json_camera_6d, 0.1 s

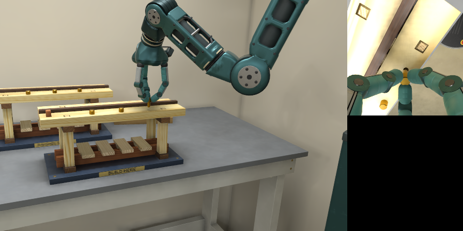R -70 -54 940, -5 96 29, 43 28 -86, 9, tips 0 -12 152, 11 6 152, -11 7 152. Base. Camera 425, 5 -96 -28
{"arm": {"position": [-0.070, -0.054, 0.940], "rotation": [0.903, -0.081, 0.423, 0.428, 0.280, -0.860], "gripper": 0.009, "thumb": [0.000, -0.012, 0.152], "index": [0.011, 0.006, 0.152], "middle": [-0.011, 0.007, 0.152]}, "base": [0.000, 0.000, 0.000]}

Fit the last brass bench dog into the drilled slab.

{"arm": {"position": [-0.070, -0.052, 0.940], "rotation": [0.903, -0.081, 0.422, 0.427, 0.280, -0.860], "gripper": 0.000, "thumb": [0.000, -0.003, 0.147], "index": [-0.001, -0.001, 0.145], "middle": [0.000, 0.001, 0.146]}, "base": [0.000, 0.000, 0.000]}
